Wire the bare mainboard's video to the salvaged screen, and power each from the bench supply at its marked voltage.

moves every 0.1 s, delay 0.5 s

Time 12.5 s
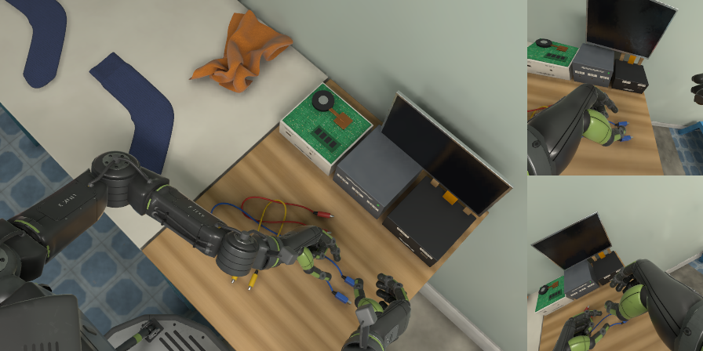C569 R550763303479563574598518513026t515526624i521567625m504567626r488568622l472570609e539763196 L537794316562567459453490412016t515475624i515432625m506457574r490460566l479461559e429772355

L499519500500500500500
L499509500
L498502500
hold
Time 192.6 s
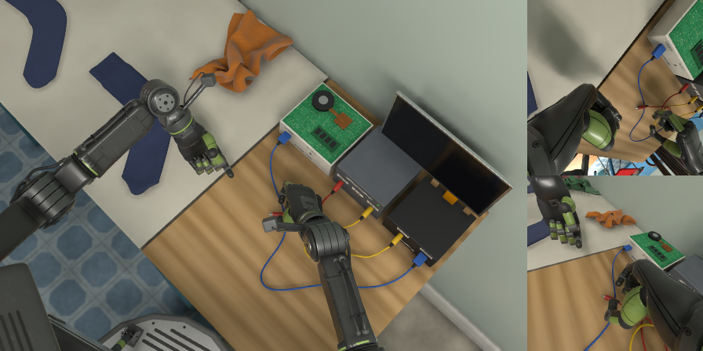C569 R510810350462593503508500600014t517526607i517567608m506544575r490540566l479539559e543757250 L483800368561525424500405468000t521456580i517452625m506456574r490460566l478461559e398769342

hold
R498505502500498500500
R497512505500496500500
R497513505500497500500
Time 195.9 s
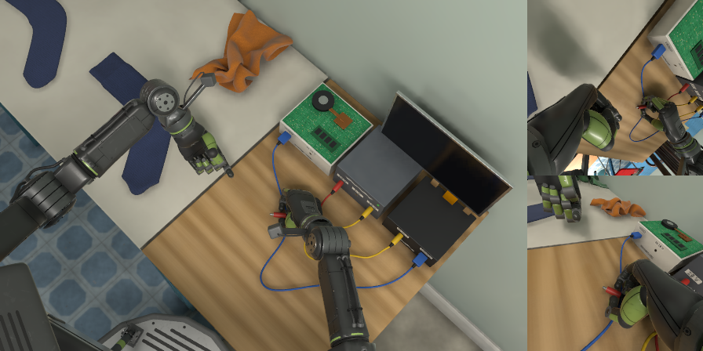C569 R511823352462593501501499600006t518531606i518561608m506544574r490540566l479539559e539762254 L483800368561525424499405468000t521456580i517452625m506456574r490460566l478461559e398769342

Ri500499500
Rt500502500i500498499m500500499
Rt500505499i501496497m500500497r500500497l501500498
Rt500506498i501494496
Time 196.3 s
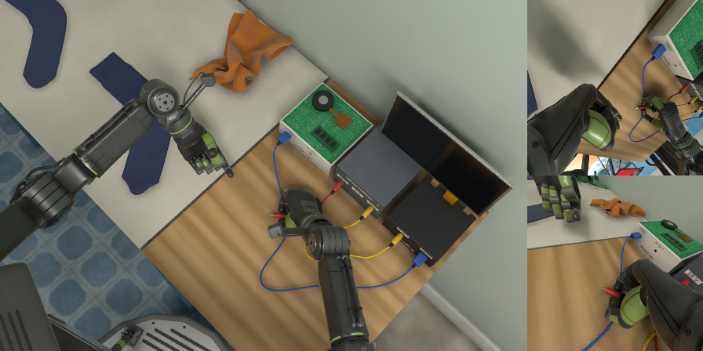C569 R511823353462593501501499600005t518529606i519556608m506544574r490540566l479539559e539762254 L482800368561525424500405468000t521456580i517452625m506456574r490460566l478461559e398769342

R499501498t500505498i501493497m500500497r500500497l501500497
R499498498t500504498m500500497r500500497
R499494498m500500497r500500497l501500497
R499491499m500500497r500500497
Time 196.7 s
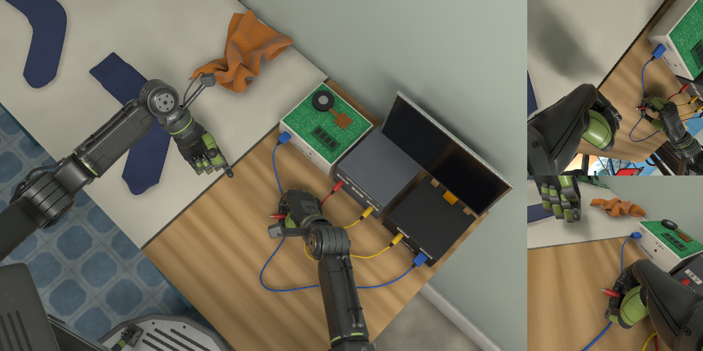C569 R511823352462593501501499600004t518529606i519554608m506544574r490540566l479539559e539762254 L482800368561525424500405468000t521456580i517452625m506456574r490460566l478461559e398769342

R499488499t499502499i501493497m500500497r500500497l500500498
R499487499t499501499i501494497m500500497r500501498l500501498 L498499499
R499490499l500501499
Rr499502500l500501500
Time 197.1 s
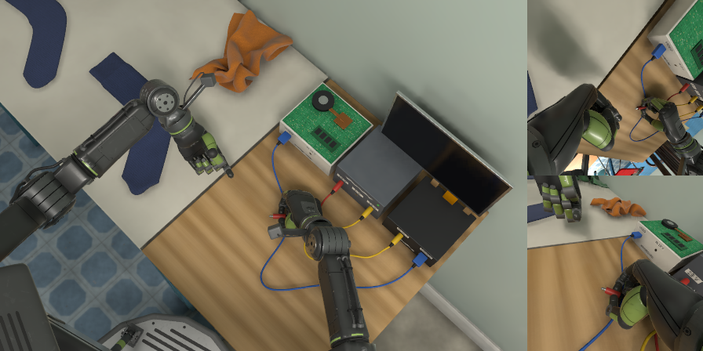C569 R511823352462593501501500600001t518533606i519554608m506544570r490540562l479539556e539762254 L482800368561525424500405468000t521456580i517452625m506456574r490460566l478461559e398769342

Rm500500501
hold
hold
R499490500t500505497i502491495e504494502
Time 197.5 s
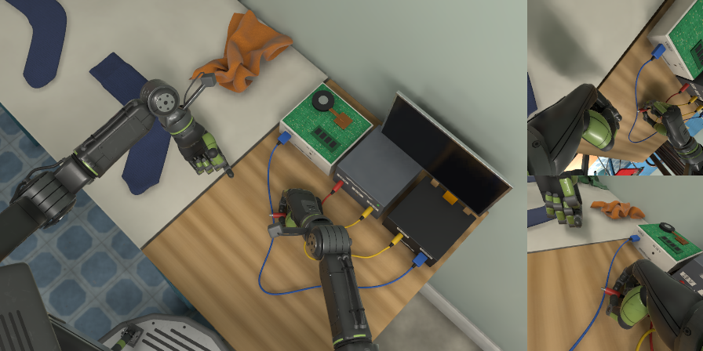C569 R512820352462593501501500600001t518533607i518555609m506544566r491540559l479539553e540760253 L483800368560525424500405468000t521456580i517452625m506456574r490460566l478461559e398769342

R499479500t501508496i503488493m500500499
R500475501499505500500t501509495i503487492m500501498r500501498l500501499
R500479503496511501500l500501498
R499486504495515502500m500501498r500501498
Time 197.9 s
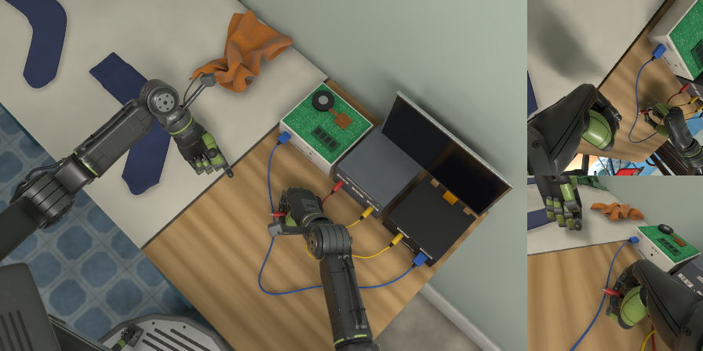C569 R511819352462593501501500600001t518533607i519555609m506544566r490542559l479540553e541760253 L482800368561525424500405468000t521456580i517452625m506456574r490460566l478461559e398769342

R499493505494517503500
R499498505494518503500
R500499506494518502500
R500500506495518502500
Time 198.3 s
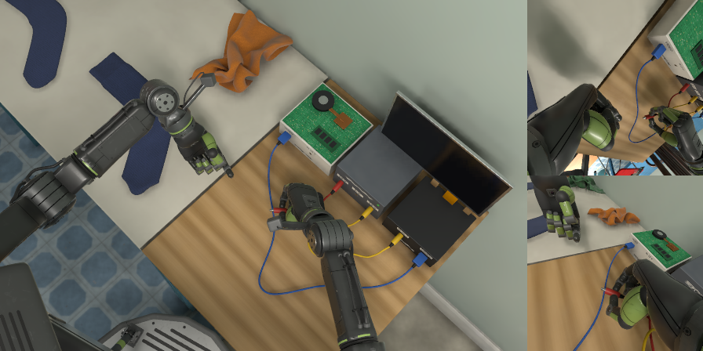C569 R512811352462593501506501600001t518533607i519554609m506545565r490542558l478541553e543757253 L482800368560525424500405468000t521456580i517452625m506456574r490460566l478461559e397769342

R499499506495518503500t501509495m500500499r500500499
R500499505495518503500
R500499505495518503500
R500500505495518504500
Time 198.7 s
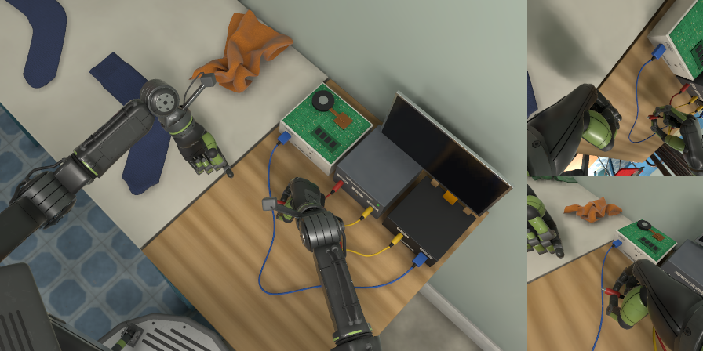C569 R512809355459591503531511594001t518534607i519554609m506545563r490543557l478541552e542757255 L482800368561525424500405468000t521456580i517452625m506456574r490460566l478461559e398769342

R500499505495517504500i503488493
R500499505495517504500
R500499505496518505500e494502511
R500499505497518505500
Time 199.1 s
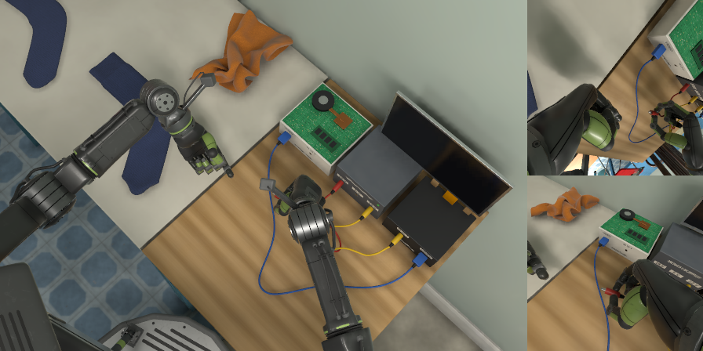C569 R512809357457590508555519582001t518534607i519554609m506545562r490543556l478541551e539760258 L482800368561525424500405468000t521456580i517452625m506456574r490460566l478461559e397769342

R500499504497518505500
R500500504497518505500
R500500504497518505500
R500499505497518506500
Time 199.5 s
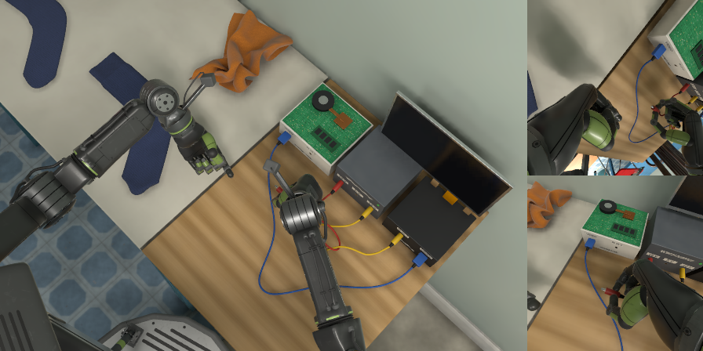C569 R512809360454588513572529563001t518534607i519554609m506545562r490543556l478541551e536762262 L482800368561525424500405468000t521456580i517452625m506456574r490460566l478461559e397769342

R500499505498518506500
R500499505499518506500
R499500504499518506500
R499500504499517506500
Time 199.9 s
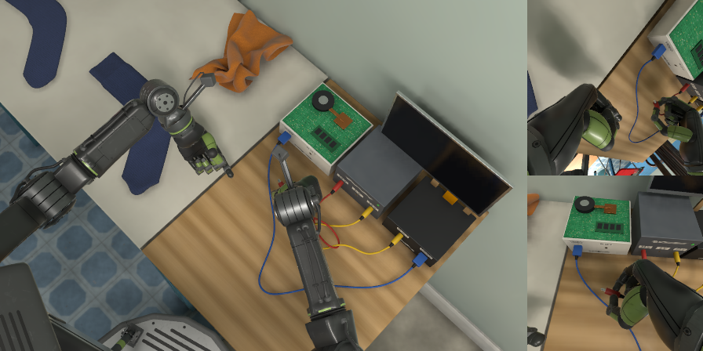C569 R513809363452585522584537540001t518534607i519554609m506545562r490543556l478541551e533764266 L482800368561525424500405468000t521456580i517452625m506456574r490460566l478461559e397769342

R499500504499517506500e493501508
R500499504500518506500
R500499504500518506500
R499500504501518506500
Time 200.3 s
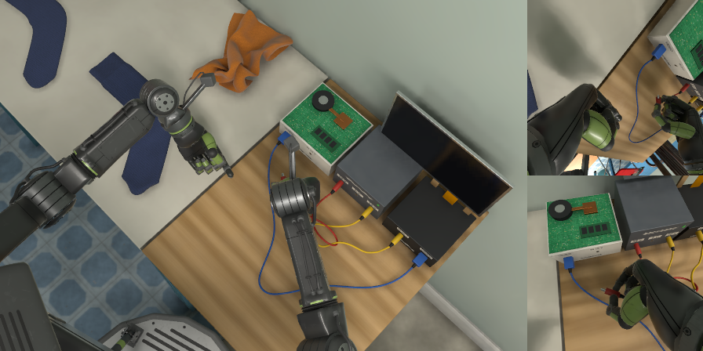C569 R513809365451581533587546515001t518534607i519554609m506545562r490543556l478541551e529766269 L482800368561525424500405468000t521456580i517452625m506456574r490460566l478461559e397769342

R499500504501518506500
R499499504501518506500
R500499505502518505500
R499500504503518505500
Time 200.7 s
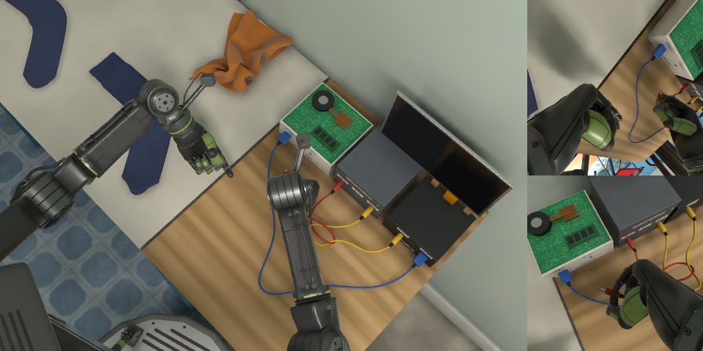C569 R513809368454577545584554492001t518534607i519554609m506545562r490543556l478541551e526767272 L482800368561525424500405468000t521456580i517452625m506456574r490460566l478461559e397769342

R499500504503518506500
R499499504503518506500
R499499505503518506500e491501507
R503504508502515505500
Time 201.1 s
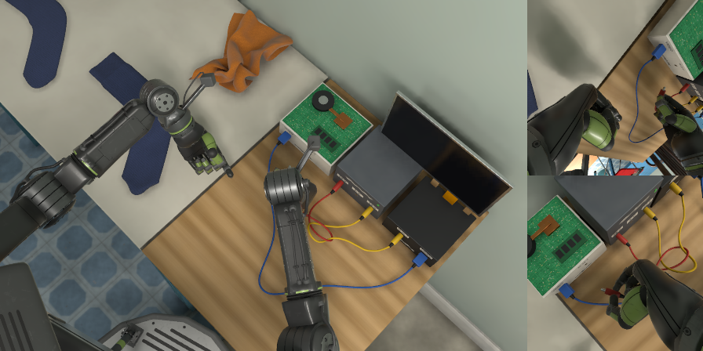C569 R513809371462572557574562472001t518534607i519554609m506545562r490543556l478541551e521769274 L482800368561525424500405468000t521456580i517452625m506456574r490460566l478461559e397769342

R509508513501511503500
R512510514501506501500
R512509512t501510495i503486492
R509506506t501512493i503485490
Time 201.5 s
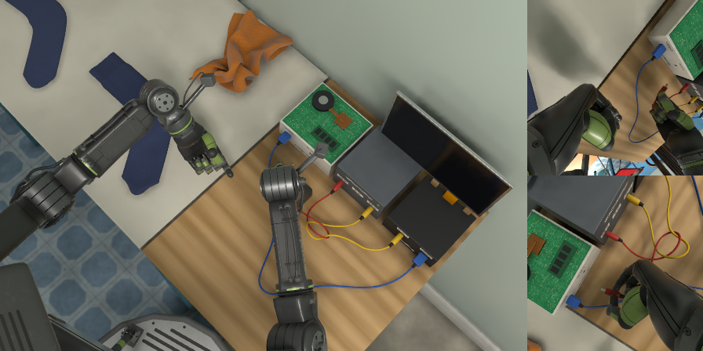C569 R514810373473567569558569456001t518534607i519554609m506545562r490543556l478541551e517771276 L482800368561525424500405468000t521456580i517452625m506456574r490460566l478461559e397769342

Rt501510494i503486491r500501499l500501499
Ri503487492
R499498499
hold
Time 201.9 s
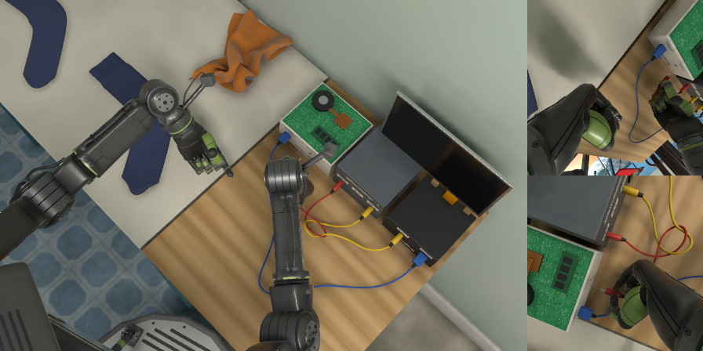C569 R518814379480565573549572450001t518534607i519554609m506545562r490543556l478541551e514770280 L482800368561525424500405468000t521456580i517452625m506456574r490460566l478461559e397769342

hold
hold
hold
hold
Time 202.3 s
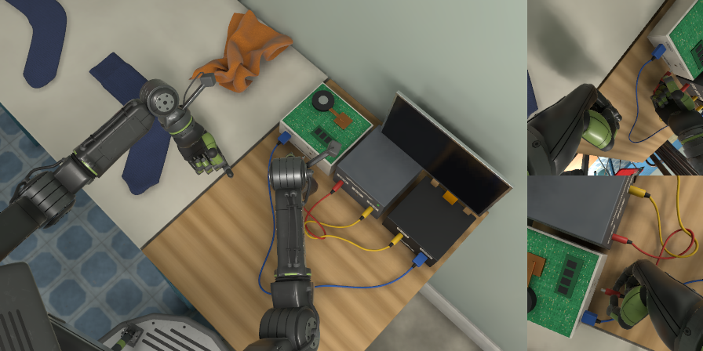C569 R519815380480565574549572450001t517534607i519554609m506545562r490543555l478542550e513769281 L482800368561525424499405468000t521456580i517452625m506456574r490460566l478461559e397769342

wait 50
R502501500500502501500
R504502501499504501500
R505501502500504501500
R505500503500502500500
hold
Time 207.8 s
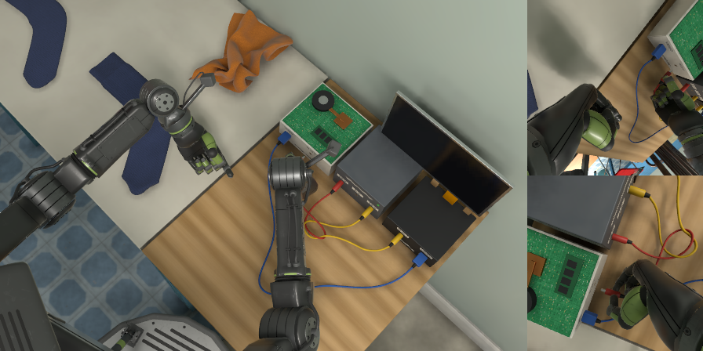C569 R519815380480565574549572450001t517534607i519554609m506545562r490543555l478542550e513769282 L482800368561525424499405468000t521456580i517452625m506456574r490460566l478461559e397769342

R501499500
hold
hold
hold
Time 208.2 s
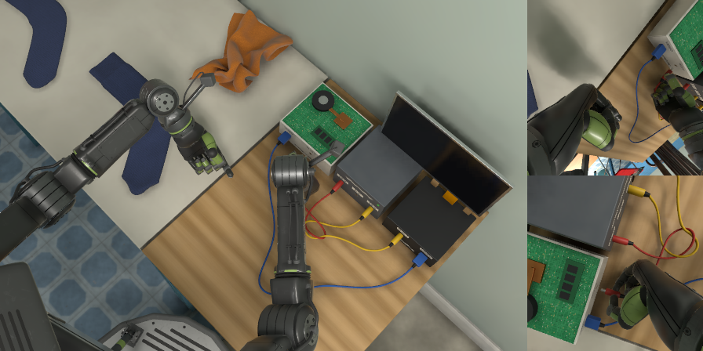C569 R521816381483565574546572448001t517534607i519554609m506545562r490543555l478542550e513768283 L482800368561525424500405468000t521456580i517452625m506456574r490460566l478461559e397769342

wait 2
R501498500
R502497502t501511494i503486491
R502497503
R502498502
R503497502t502512493i503485490
R503497503t502515492i504482488
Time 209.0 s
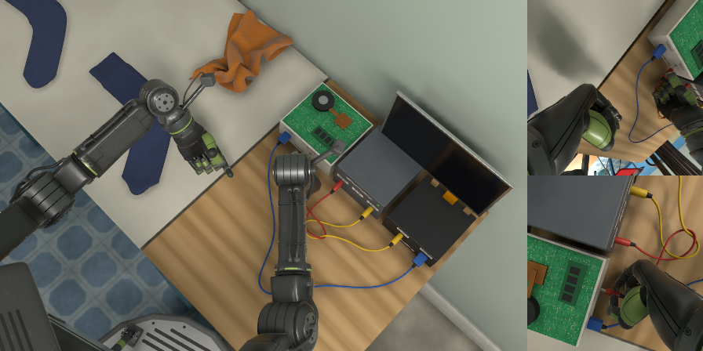C569 R522816382483565574546572448001t517534607i519554609m506545562r490543555l478542550e512768284 L482800368561525424499405468000t521456580i517452625m506456574r490460566l478461559e397769342

Rt503517490i504480486
R502497502500500500500t504519488i505479484
Rt504522486i506477482
Rt504524484i506475479
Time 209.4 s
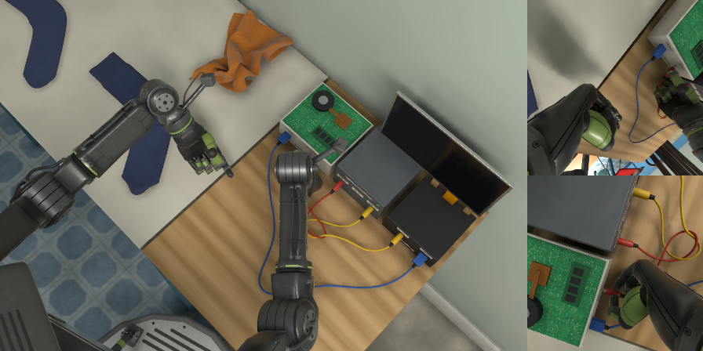C569 R523816382483565574546572447000t517534607i519554609m506545562r490543555l478542550e512767285 L482800368561525424500405468000t521456580i517452625m506456574r490460566l478461559e397769342

hold
R503496503
R504496504
R505495505
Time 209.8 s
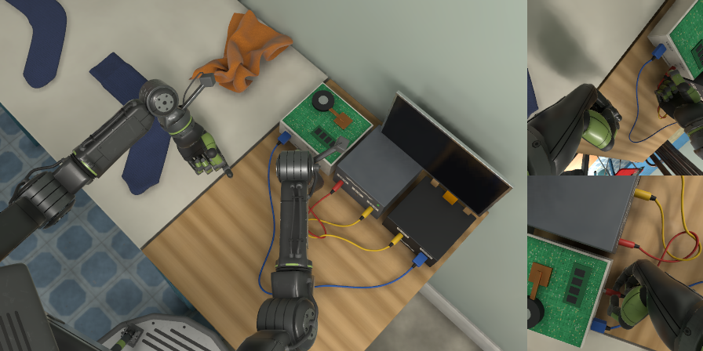C569 R523816383483566573546571447000t516534607i519554609m506545562r490543555l478542550e512766285 L482800368561525424499405468000t521456580i517452625m506456574r490460566l478461559e398769342

R506495506
R507494507
R508494507
hold
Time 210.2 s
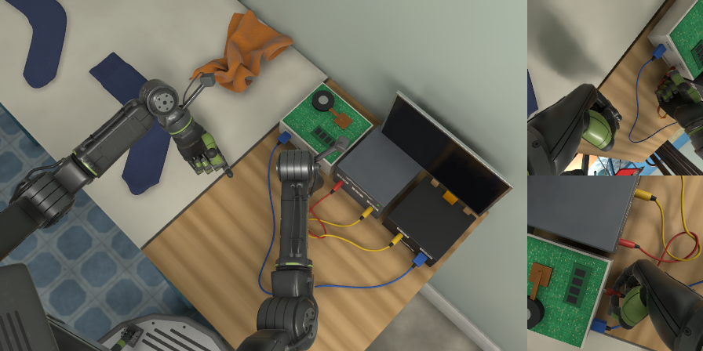C569 R524816383483566573546571447000t516534607i519554609m506545562r490543555l478542550e512766286 L482800368561525424499405468000t521456580i517452625m506456574r490460566l478461559e398769342

R505494505
hold
hold
R503495502
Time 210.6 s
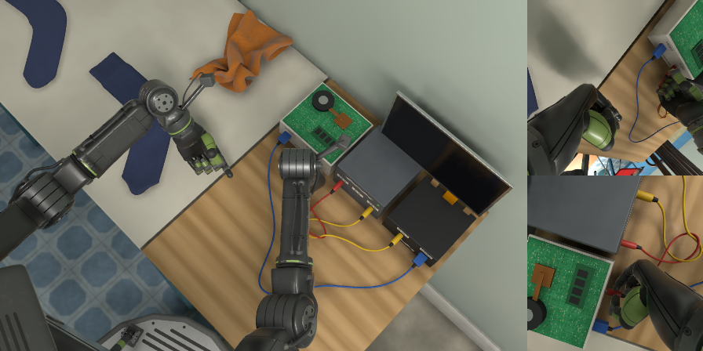C569 R524815383482566573546571447000t515535606i519554609m506545562r490543555l478542550e512765287 L482800368561525424499405468000t521456580i517452625m506456574r490460566l478461559e398769342

R501496500
R499498499t506522485i506475480
R497499497501500500500
hold
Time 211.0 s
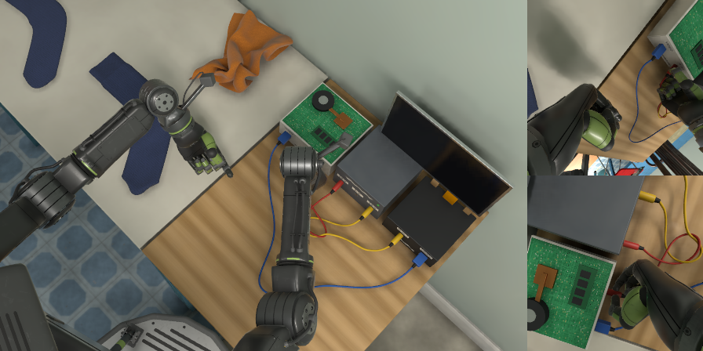C569 R525815384482566573546571447000t514535607i519554609m506545562r490543555l478542550e512764288 L482800368561525424499405468000t521456580i517452625m506456574r490460566l478461559e398769342

Rt504520486i505477482
Rt504518488i505479484
Rt504519488
Rt504522485i506476481
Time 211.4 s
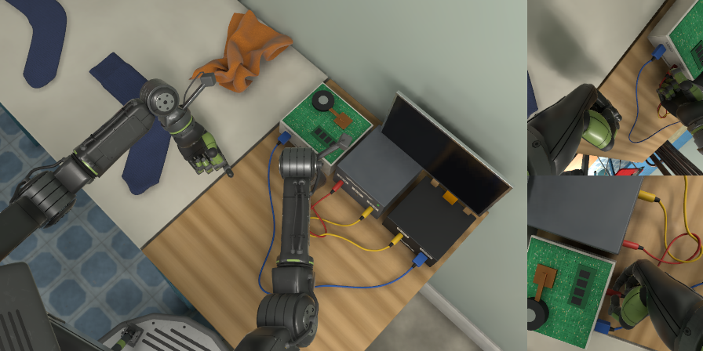C569 R525816384483566574546571447000t516535607i519554609m506545562r490543555l478542550e512765287 L482800368561525424499405468000t521456580i517452625m506456574r490460566l478461559e398769342

R499498499
R500498500t504522486i506477481
Rt503516491i504484487m500500502r500499502l501499502
Rt502505497i501499495m500499507r500498506l502497504
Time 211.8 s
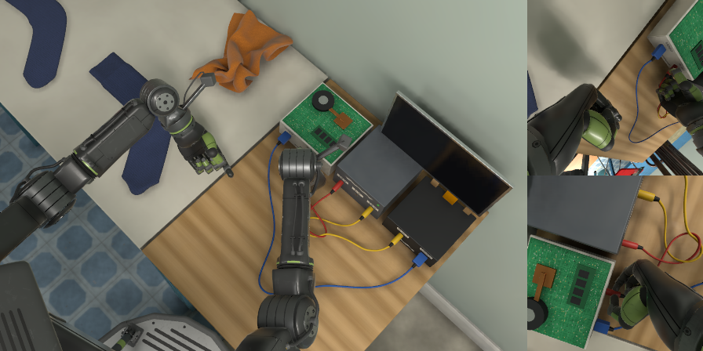C569 R525816384483565574546572447000t517534607i519554609m506545562r490543555l478542550e512765286 L482800368561525424500405468000t521456580i517452625m506456574r490460566l478461559e397769342

Rt501496499i499510498m500499507r500498509l501496506
Rt501494500i499511499m500499508r500498507l500499506
Rt501493501i499510500r500499505l500500505
Rt500497500i499504500m500499503
Ri500500501m500500502l500500502
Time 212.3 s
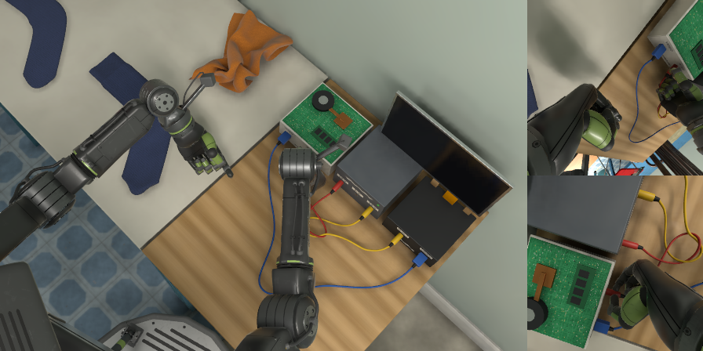C569 R525816384482565574546572447000t516534607i519554609m506545563r490543556l478542551e512765286 L482800368561525424500405468000t521456580i517452625m506456574r490460566l478461559e397769342

R500499498t500501500
R500495492i500499500
R500489486t500498500i500502499
R499482482e512504486
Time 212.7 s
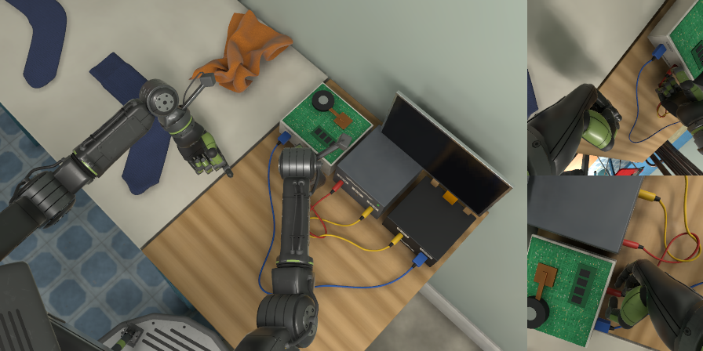C569 R524815384483565574546572448010t517529607i518565607m506544572r490540565l479539558e512765287 L482800368561525424499405468000t521456580i517452625m506456574r490460566l478461559e397769342

R498475481t499494500i499506500
R496470478501498499500t498485505i498516507
R492468475501496497500t497485507i498514507
R487471469502492494500
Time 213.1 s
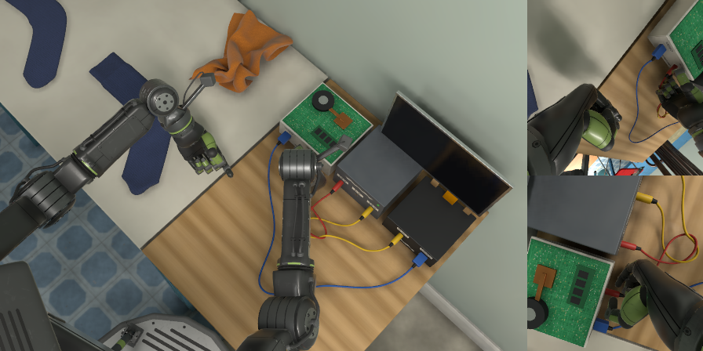C569 R525814382483565574546572447011t518529606i518565608m506543574r490540566l478539560e513766285 L482800368561525424499405468000t521456580i517452625m506456574r490460566l478461559e397769342

R482475465503489492500
R480478463504488491500e515507468
R480479463504487491500t501500500
R481480464504487491500
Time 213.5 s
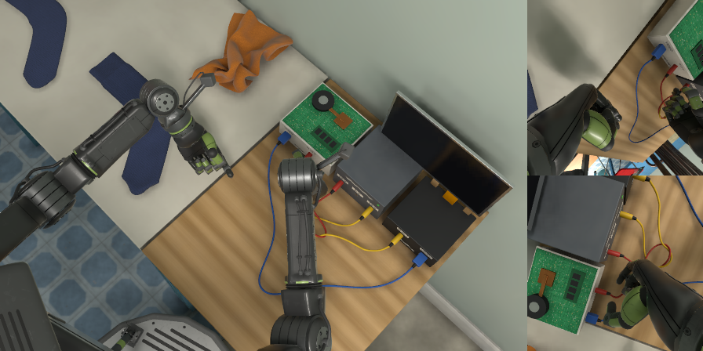C569 R524803374482565574548571449028t516518610i516578612m506544574r490540566l478539560e518768278 L482800368560525424499405468000t521456580i517452625m506456574r490460566l478461559e397769342

R482481466504489492500
R485485474503491494500
R489490482502493495500
R494494491
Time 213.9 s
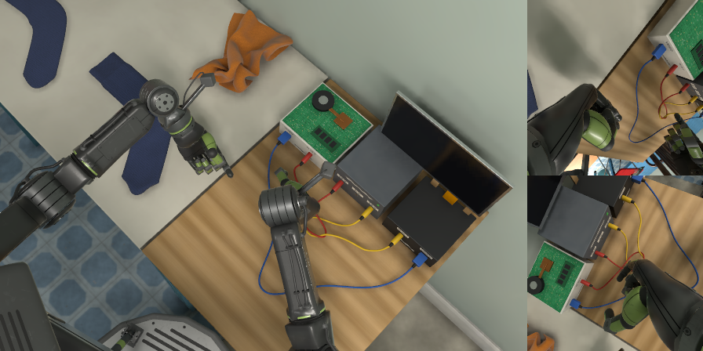C569 R517793359479564574563567461037t514511613i515582614m506544574r490540566l478539560e524772266 L482800368560525424499405468000t521456580i517452625m506456574r490460566l478461559e397769342

hold
hold
hold
hold
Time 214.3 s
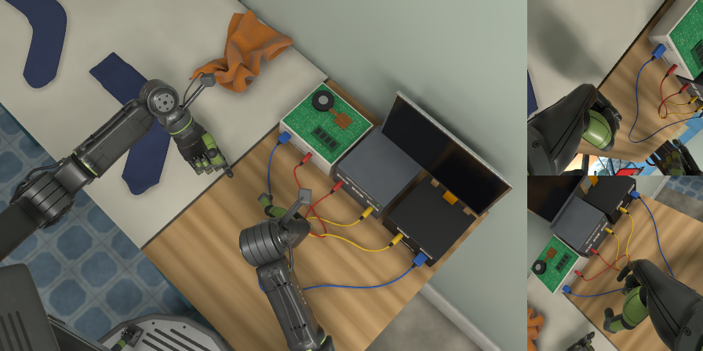C569 R510786346474562574575561474037t516511613i515582614m506544574r490540566l478539560e528773255 L482800368561525424500405468000t521456580i517452625m506456574r490460566l478461559e398769342

hold
hold
hold
hold
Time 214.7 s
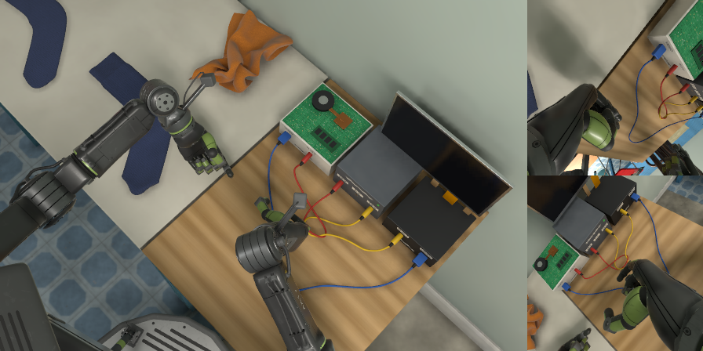C569 R509785345474562574576560476037t516511613i515582614m506544574r490540566l478539560e529773253 L482800368561525424500405468000t521456580i517452625m506456574r490460566l478461559e398769342

hold
hold
hold
hold
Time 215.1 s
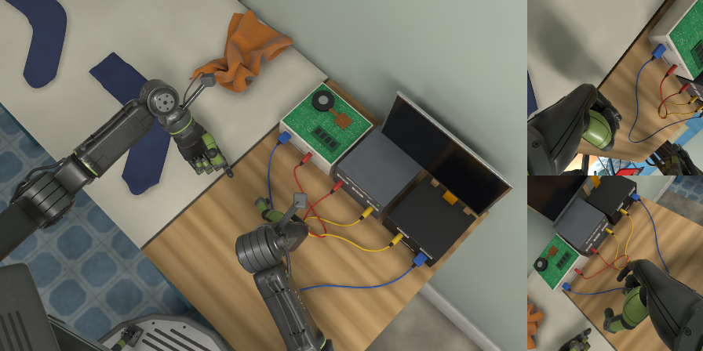C569 R509785345474562574576561476037t516511613i515582614m506544574r490540566l478539560e529773253 L482800368561525424500405468000t521456580i517452625m506456574r490460566l478461559e398769342

hold
hold
hold
hold
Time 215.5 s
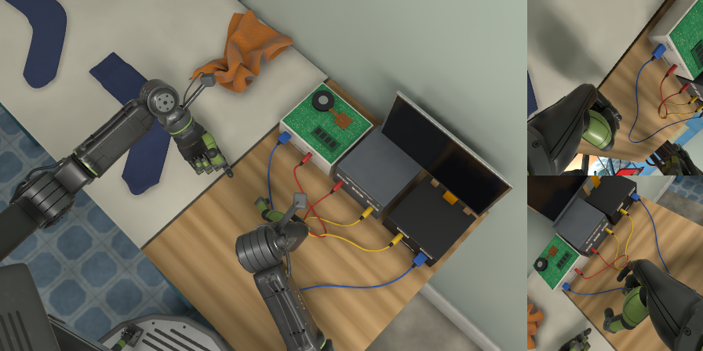C569 R509785345474562574576561476037t516511613i515582614m506544574r490540566l478539560e529773253 L482800368561525424500405468000t521456580i517452625m506456574r490460566l478461559e398769342

done
